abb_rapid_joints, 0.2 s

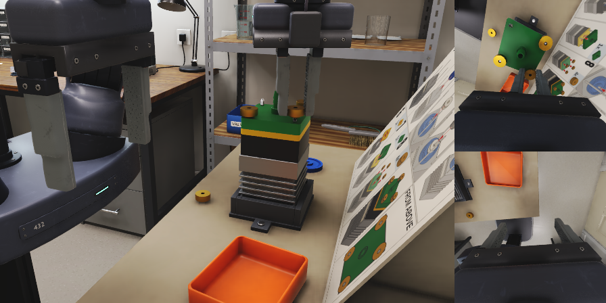R joints -16 18 -4 91 -19 76 12, 452 -194 176, 0 0 -100, 10 -99 0, 96. L joints -41 46 -33 63 4 81 131, 544 48 169, 1 0 -100, 91 42 1, 21. Torso joints 452. Camera 691 -430 301, -42 83 -37, 89 46 0
T_ROB_R: MoveAbsJ [-15.9,18.0,-3.8,91.0,-19.0,76.0,11.6], vmax, fine, tool0;
T_ROB_R: g_MoveTo 96.0;
T_ROB_L: MoveAbsJ [-41.4,46.2,-32.7,63.0,3.5,81.3,130.6], vmax, fine, tool0;
T_ROB_L: g_MoveTo 21.3;
Set_torso [452.2];

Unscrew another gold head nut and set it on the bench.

T_ROB_L: MoveAbsJ [-41.4,45.9,-32.6,61.9,3.3,82.7,130.0], vmax, fine, tool0;
T_ROB_L: g_MoveTo 0.0;
